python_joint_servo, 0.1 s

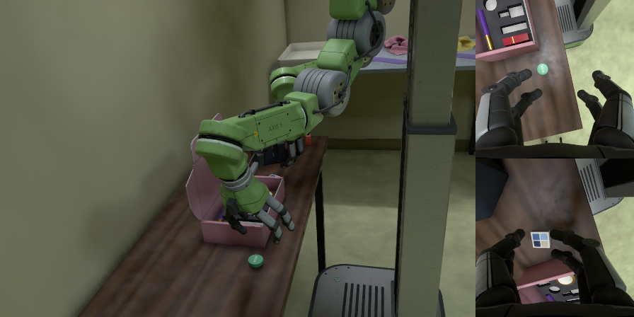R joints -56 -33 55 71 137 114 44, 270 47 73, 7 -6 -100, -89 44 -9, 39, tips 18 -55 147, 18 1 142, -18 1 142, -18 -80 144. L joints 63 -16 62 52 78 -163 -3, 242 472 143, -9 -35 -93, -96 26 -1, 95, tips 19 67 147, 18 -44 147, -18 -29 146, -18 49 146. Torso joints 822. Base. Camera 6 1190 673, 31 -84 -44, -95 -29 -12
right.servo_j([-0.983, -0.582, 0.961, 1.241, 2.395, 1.994, 0.777])
right.gripper.move(0.039)
right.move_thumb(0.018, -0.055, 0.147)
right.move_index(0.018, 0.001, 0.142)
right.move_middle(-0.018, 0.001, 0.142)
right.move_ring(-0.018, -0.080, 0.144)
left.servo_j([1.100, -0.288, 1.078, 0.913, 1.370, -2.846, -0.057])
left.gripper.move(0.095)
left.move_thumb(0.019, 0.067, 0.147)
left.move_index(0.018, -0.044, 0.147)
left.move_middle(-0.018, -0.029, 0.146)
left.move_ring(-0.018, 0.049, 0.146)
torso.move(0.822)
base.move(0.000, 0.000, 0.000)

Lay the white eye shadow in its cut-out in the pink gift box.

right.servo_j([-0.979, -0.557, 0.903, 1.229, 2.436, 1.918, 0.817])
right.move_index(0.018, 0.001, 0.143)
right.move_middle(-0.018, 0.001, 0.143)
left.gripper.move(0.096)
left.move_middle(-0.018, -0.030, 0.146)
